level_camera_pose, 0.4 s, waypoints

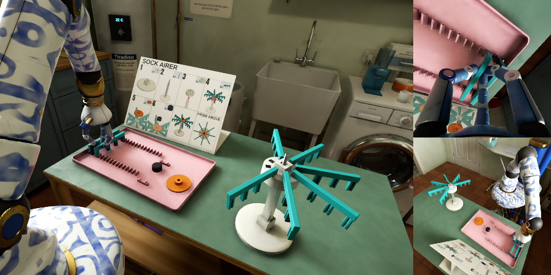R -328 470 678, 0 100 0, -88 0 47, 7, tips 0 -17 147, 9 6 145, -4 5 147. Camera 514, 4 53 85, 100 -8 0
R418618419500600500412500547007t500500500i500500500m500500500

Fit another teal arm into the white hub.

R418616419500600500412500547012t500521488i477486483m523484479
